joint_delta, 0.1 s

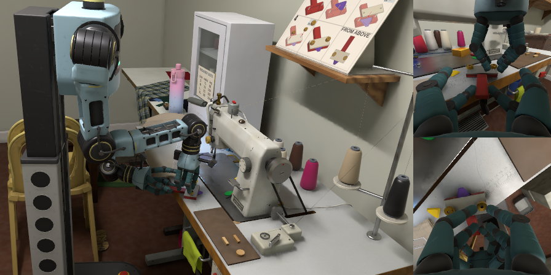R joints -6 -7 -20 102 -7 -100 135, 347 -87 39, -4 2 -100, -45 -89 0, 14, tips 19 -15 131, 19 14 130, -19 14 131, -19 -14 131. L joints -13 6 -64 65 -121 -58 -140, 302 -43 25, 95 -30 -8, -30 -96 0, 112, tips 19 70 129, 19 -59 132, -19 -17 131, -19 18 131. Torso joints 788. Base. Camera 178 -1288 738, 17 90 -39, 99 -15 8

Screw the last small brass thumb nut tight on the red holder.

R535585442504581485259503t500498501i500502501m500502500r500498500 L500500500499500500500499t500499500i500501500m500513495r500487495 B500500500
